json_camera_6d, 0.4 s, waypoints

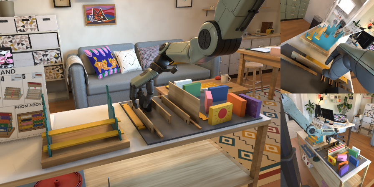R 2 50 984, -4 95 32, -96 5 -27, 9, tips 19 36 149, 21 76 150, 8 52 90, -13 48 80. Base. Camera 469, -4 -94 -35
{"arm": {"position": [0.002, 0.050, 0.984], "rotation": [0.271, 0.321, -0.908, -0.962, 0.054, -0.268], "gripper": 0.009, "thumb": [0.019, 0.036, 0.149], "index": [0.021, 0.076, 0.150], "middle": [0.008, 0.052, 0.090], "ring": [-0.013, 0.048, 0.080]}, "base": [0.000, 0.000, 0.000]}

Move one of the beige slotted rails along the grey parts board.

{"arm": {"position": [0.003, 0.082, 0.995], "rotation": [0.268, 0.327, -0.906, -0.963, 0.052, -0.266], "gripper": 0.009, "thumb": [0.020, 0.036, 0.149], "index": [0.021, 0.076, 0.150], "middle": [0.008, 0.052, 0.090], "ring": [-0.014, 0.048, 0.080]}, "base": [0.000, 0.000, 0.000]}
